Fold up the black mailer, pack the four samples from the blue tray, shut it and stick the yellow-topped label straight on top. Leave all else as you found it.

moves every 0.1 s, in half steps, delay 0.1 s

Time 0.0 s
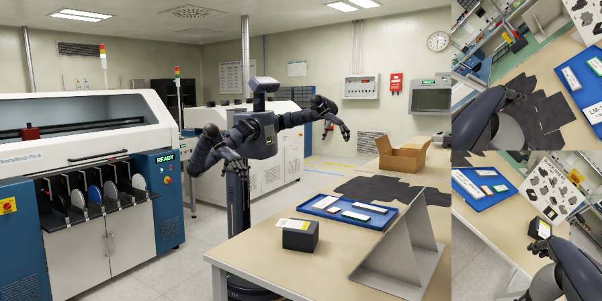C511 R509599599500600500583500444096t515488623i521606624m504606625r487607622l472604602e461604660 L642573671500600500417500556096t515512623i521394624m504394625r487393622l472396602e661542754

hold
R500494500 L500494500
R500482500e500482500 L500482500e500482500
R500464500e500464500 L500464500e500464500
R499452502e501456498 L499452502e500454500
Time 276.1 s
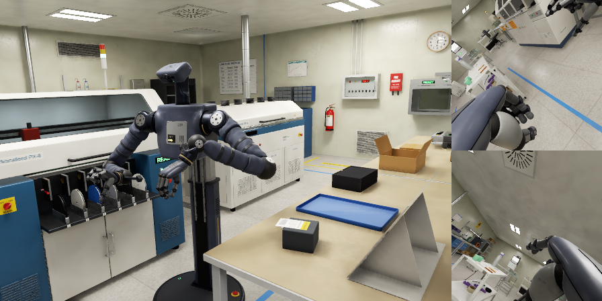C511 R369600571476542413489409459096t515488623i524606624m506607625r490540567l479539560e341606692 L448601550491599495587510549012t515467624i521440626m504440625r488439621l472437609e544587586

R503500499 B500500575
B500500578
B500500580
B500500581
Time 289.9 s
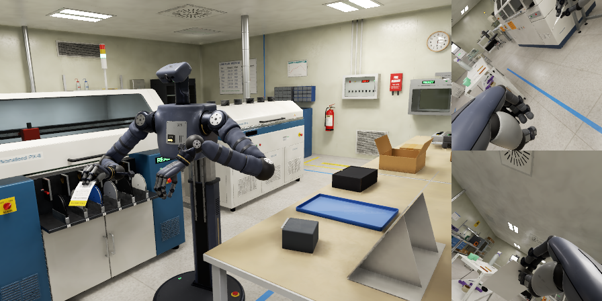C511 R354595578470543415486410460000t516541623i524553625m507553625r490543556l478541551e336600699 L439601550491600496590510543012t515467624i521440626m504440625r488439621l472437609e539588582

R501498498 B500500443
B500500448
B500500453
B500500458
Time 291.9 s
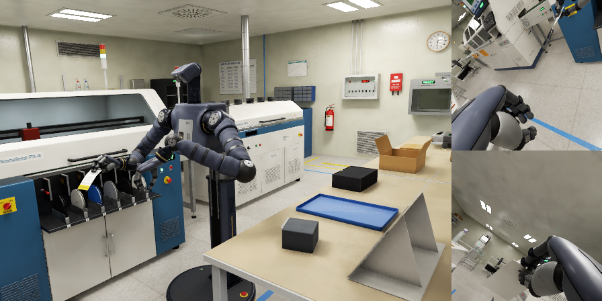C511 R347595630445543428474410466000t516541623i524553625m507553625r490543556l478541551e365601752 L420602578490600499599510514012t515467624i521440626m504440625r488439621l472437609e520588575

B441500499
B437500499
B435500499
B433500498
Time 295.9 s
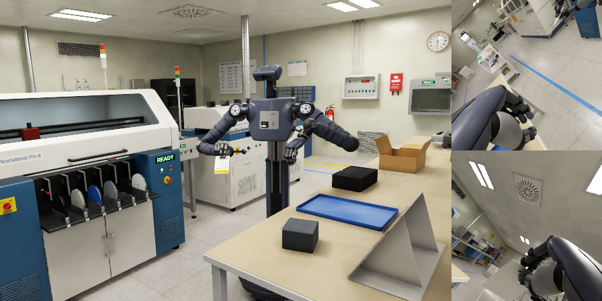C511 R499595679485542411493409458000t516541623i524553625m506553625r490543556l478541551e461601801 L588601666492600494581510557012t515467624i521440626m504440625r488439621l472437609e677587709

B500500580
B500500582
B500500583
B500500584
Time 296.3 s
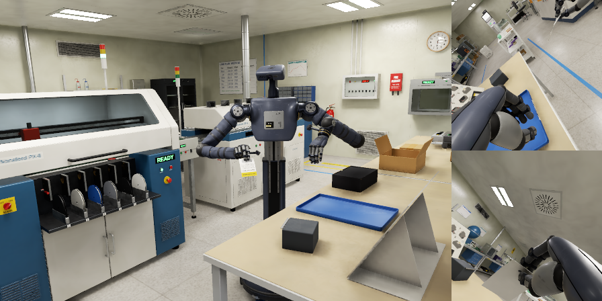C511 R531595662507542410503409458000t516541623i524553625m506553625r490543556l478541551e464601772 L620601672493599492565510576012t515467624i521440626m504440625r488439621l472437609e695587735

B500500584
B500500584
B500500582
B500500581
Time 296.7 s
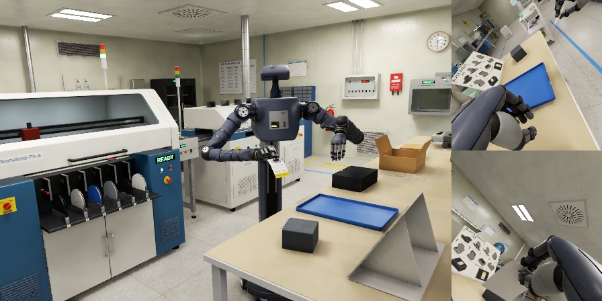C511 R567595654530542415514409460000t516541623i524553625m506553625r490543556l478541551e473601743 L650601686496599491543510590012t515467624i521440626m504440625r488439621l472437609e707587766

B500500579
B500500577
B500500574
B500500570
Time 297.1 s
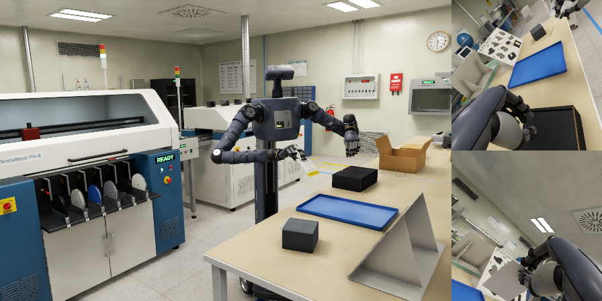C511 R601595655550542424523409464000t516541623i524553625m506553625r490543556l478541551e489601718 L674601706498599490520510597012t515467624i521440626m504440625r488439621l472437609e710587797

B500500566
B500500562
B500500558
B500500553
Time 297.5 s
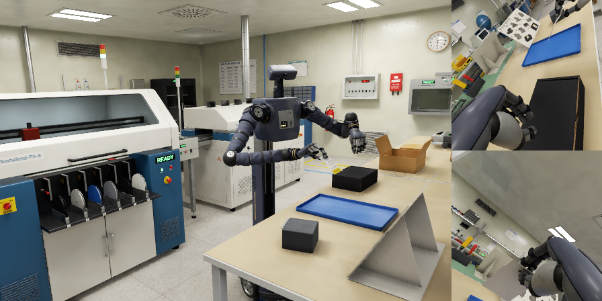C511 R629595662564542436530409470000t516541623i524553625m506553625r490543556l478541551e507601701 L690601726500599490501510599012t515467624i521440626m504440625r488439621l472437609e707587824

B500500548
R498498499 B500500542
B500500536
R498500499 L499500497 B500500531
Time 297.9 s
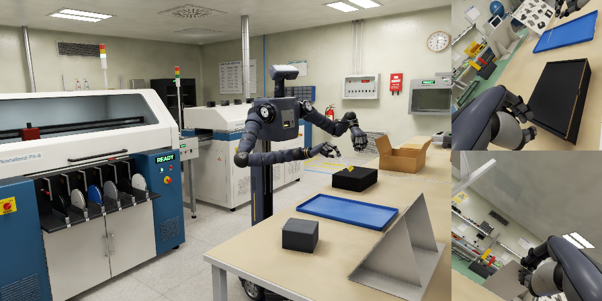C511 R647595670572542445534409474000t516541623i524553625m506553625r490543556l478541551e522601691 L699601742501599490486510599012t515467624i521440626m504440625r488439621l472437609e702587843

R498500499 B500500525
B500500518
R498500499 B500500511
B500500505
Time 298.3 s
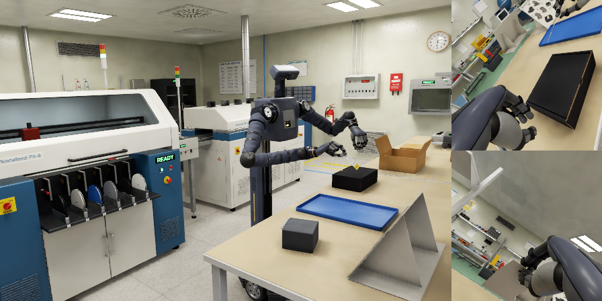C511 R655595675576542450535409477000t516541623i524553625m506553625r490543556l478541551e530601687 L703602751502599490480510597012t515467624i521440626m504440625r488439621l472437609e697588852

R498500499
hold
hold
hold
R524506530500506500500 L512518472504522500500
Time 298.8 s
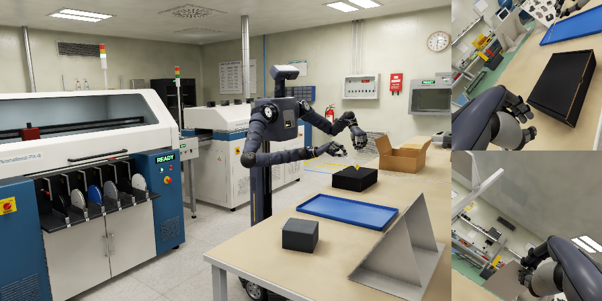C511 R656595675576542451536409477000t516541623i524553625m506553625r490543556l478541551e531601687 L703601751502599490479510597012t515467624i521440626m504440625r488439621l472437609e697588853

R548510560500512500500 L526534444507546499500
R562512568500514500500e587564550 L533542433509554499500
R562514568500514500500e590554554 L533542433509554499500
R557514570500514500500e587548561 L528538434509552499500
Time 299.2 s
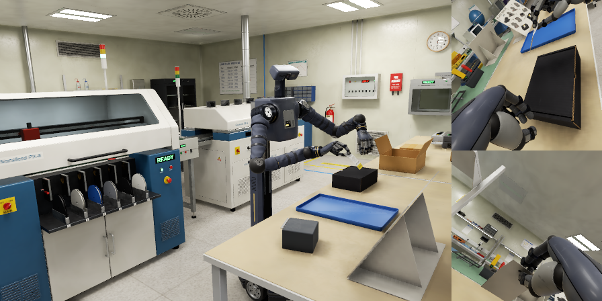C511 R666597686572542445533409474000t516541623i524553625m506553625r490543556l478541551e544611694 L708609740500600496512504599012t515467624i521440626m504440625r488439621l472437609e700589841

R555512571500514500500e585540566 L521534440507548499500
R554512568500514500500e584530568 L513520464503530499500
R554514567500512500500e577522565 L505506489
R544522556500508500500e556514552 L502500501499502497500
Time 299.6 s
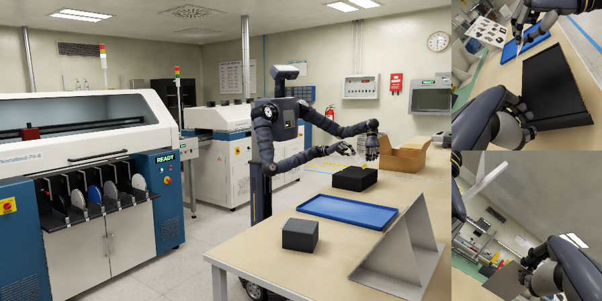C511 R678600701565542437530409470000t516541623i524553625m506553625r490543556l478541551e563620708 L712615729499600500539500592012t515467624i521440626m504439625r488439621l472437609e702588823

R528532540500506500500e534508538
R512542527500502500500 L498500499500500500500
R498544519
R488542517
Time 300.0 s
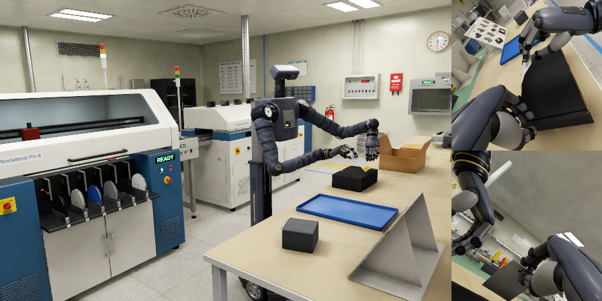C511 R683608710563542435529409470000t516541623i524553625m506553625r490543556l478541551e571622717 L712615730500600500540500592012t515467624i521440626m504439625r488439621l472437609e702588822

R484538517
R488524512
hold
hold
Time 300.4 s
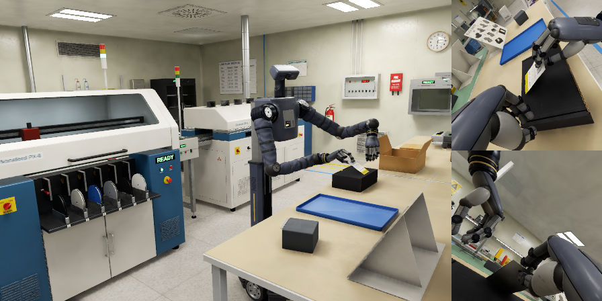C511 R681614713563542435529409470000t516541623i524553625m506553625r490543556l478541551e568623720 L712615730500600500540500592012t515467624i521440626m504439625r488439621l472437609e702588822

L500500500
hold
hold
hold
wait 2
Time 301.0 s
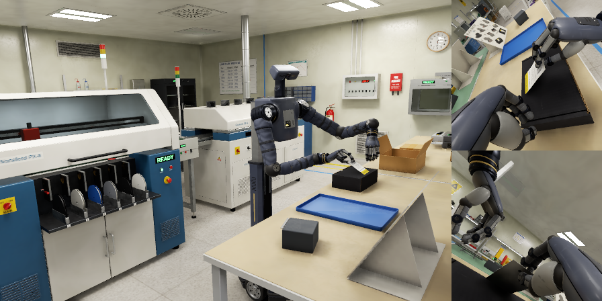C511 R681614712563542435529409469000t516541623i524553625m506553625r490543556l478541551e568623720 L712615730500600500540500592012t515467624i521440626m504439625r488439621l472437609e702588823

R497502503 L481504468
R493508506 L460508435
R491518505 L451508421
R492528503 L452508423
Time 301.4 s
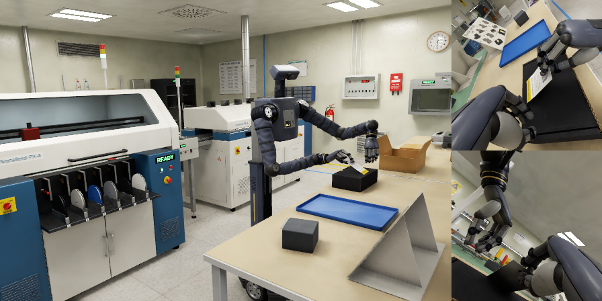C511 R680616713563542435529409469000t516541623i524553625m506553625r490543556l478541551e568623720 L707616721500600500540500592012t515467624i521440626m504439625r488439621l472437609e701589817

R494530504 L454512430
R495526507 L457514438
R494522508 L463520449
R494520508 L468522463498498499500
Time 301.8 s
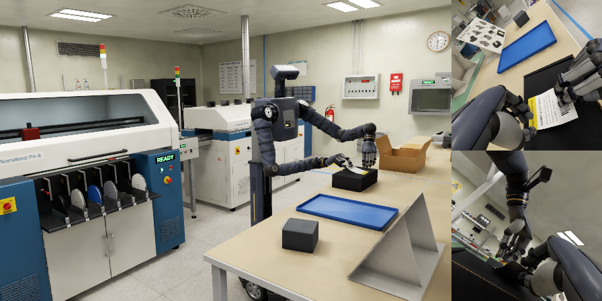C511 R679622714563542435529409470000t516541623i524553625m506553625r490543556l478541551e566624721 L697619706500600500540500592012t515467624i521440626m504439625r488439621l472437609e697590803

R496512505 L479524478
Rt500506498i499496499 L491526492500500500500
L496526498
L496522500
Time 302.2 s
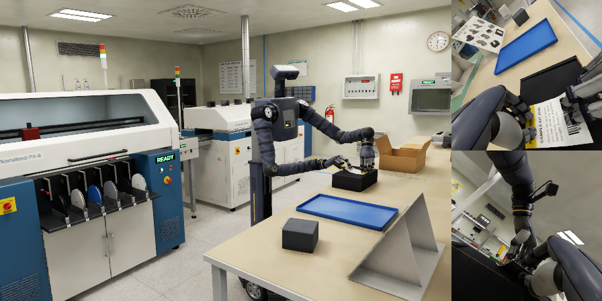C511 R678624715563542435529409469000t516541623i524553625m506553625r490543556l478541551e566624722 L693625701500600500539500592012t515467624i521440626m504439625r488439621l472437609e694592799

R498500499 L491518507
L483520514
L481520518
L481520520t503500501
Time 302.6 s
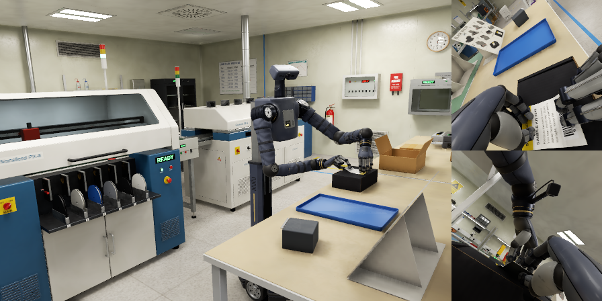C511 R678624715563542435529409469000t515541623i524552625m506553625r490543556l478541551e565624722 L691625703500600499539501592010t513466624i521441625m504440625r488439621l472437609e694594800

L487520516t504501501i501498500
Li501497501
Lt504503501i501497501
Lt504504501
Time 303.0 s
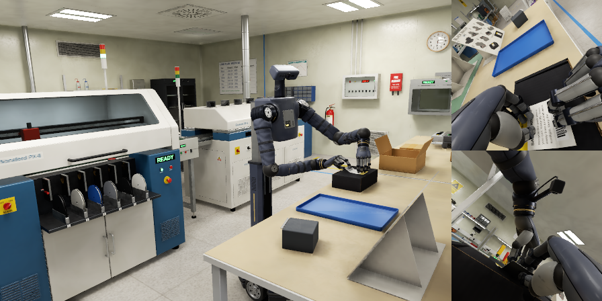C511 R678624715563542435529409469000t515541623i524552625m506553625r490543556l478541551e565624722 L689625704500600499539501592009t514464624i521441625m504440625r488439621l472437609e694595802

L497518507m500499501
Lt504505501i501496501
R503500499 Lt505505501
hold
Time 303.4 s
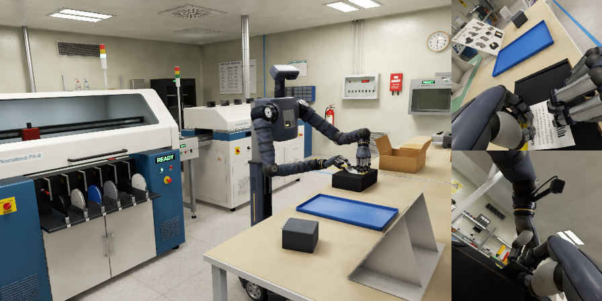C511 R678624715563542435529409469000t515541623i524552625m506553625r490543556l478541551e565624722 L689625704500600499539501592009t514465624i521441625m504440625r488439621l472437609e694595802

R501500498 Lt505505502
Lt505506502i500496502m500499502
Li500495502
Lt506507502
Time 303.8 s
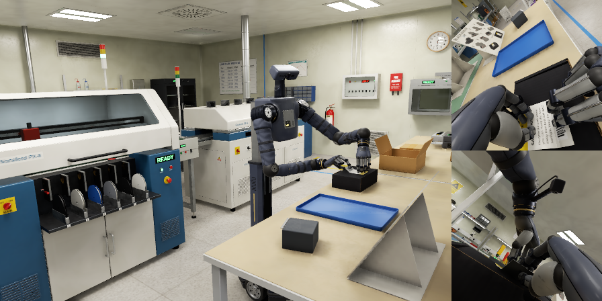C511 R678624715563542435529409469000t515541623i524552625m506553625r490543556l478541551e565624722 L689625704500600498539501592009t514465624i521441625m504440625r488439621l472437609e694595802

Rt500503499i499498499m500499499 L497520507
R501496498t499500500i500499500m500499500 L499524508m500497501
R503492499t500498500i500502500m500501500 Lt506507501i500494501
R501492498t500497500i500503500m500503500 L498524506
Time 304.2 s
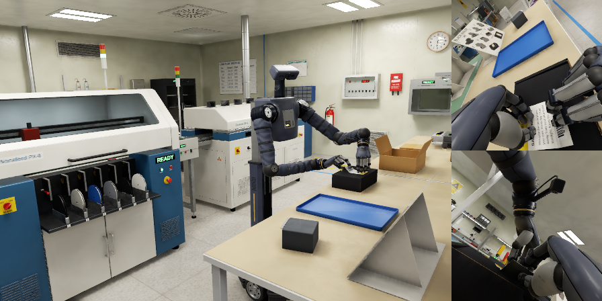C511 R678623715563542435529409469000t515540624i524552625m506554625r490543556l478541551e565624721 L689625704500600498539502592009t514465624i521441625m504441625r488439621l472437609e694595802

R500494500506502507500t500497500i500505500m500505500 Lt507508502
R501494498514502517500t500495499i500508500m500507500r500499502l500499502e500502504 L498524506t507508502m500497502
R501494498520500524500t499494500m500506500r500497503l501497503 Li500493502
R501496498524500525500t499495499r500498506l500498505 Lm500496502
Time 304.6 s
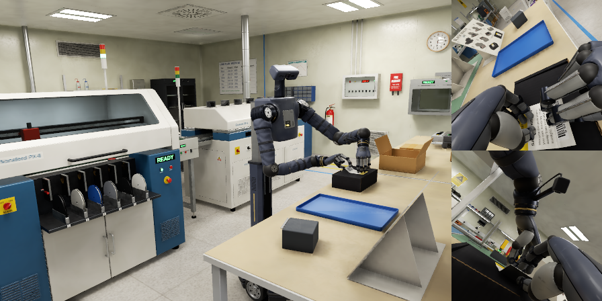C511 R678622715559552438536414463012t516532624i524559625m506560625r490542557l478541552e566624722 L689625704501600498539501592010t514465624i521441625m504441625r488439621l472437609e694595802

R499498502521500522500t499497500r500499504 Lt508509502
R495498507514498517500l500500502
R492498509512500514500r500500502l501500502 Li501494502
R489498511512500512500t499500500r500500502 Lm499496502
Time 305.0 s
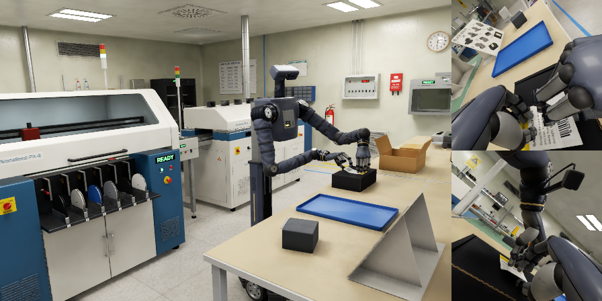C511 R677623715550568446548427452019t515529624i524562625m506562625r490540562l478539556e566625724 L689625704500600499540501592013t516467624i521440625m504440625r488439621l472437609e694595802

R487498514509500508500r500500502l501500502
R483494519505500504500r500500502l500500502 Lt503505502i500494502m499496502
R480492522r500500502 Lt500504502m500496502
R479492524t499499500r500500502 Lt498502501
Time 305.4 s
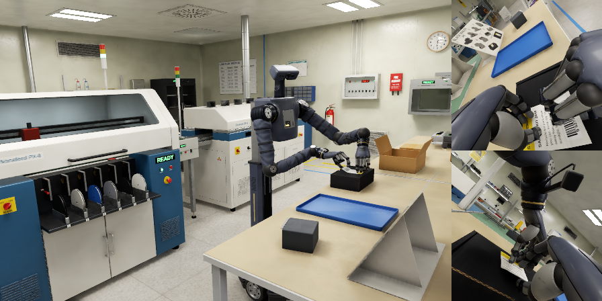C511 R674622718546573449551431449017t515530624i524562625m506562625r490540565l479539559e566625727 L688625704500600499539501592018t524471625i522438626m504439626r488439621l472437609e694595802

R482492523 Li499497500m500497501
R493498506t500502500 Lt494501500i499498500
Lt492500500i500499500
Lt491500500i500501500m500499501
